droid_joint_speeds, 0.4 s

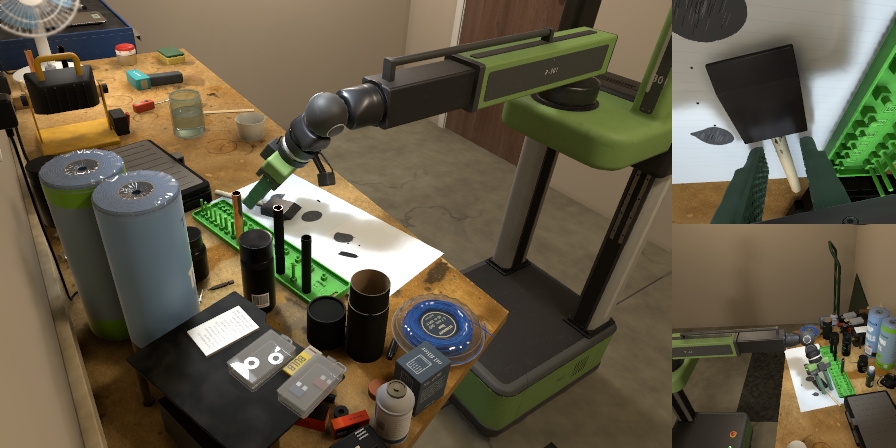R joints -2 194 -32 -72 63, 848 -96 22, 33 -49 -80, 83 56 0, 31. Torso joints 628. Camera 1192 719 572, -45 -68 -57, -85 53 3

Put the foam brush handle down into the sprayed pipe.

[0.01, 0.005, 0.02, -0.02, -0.01, 0.75, 0.000]
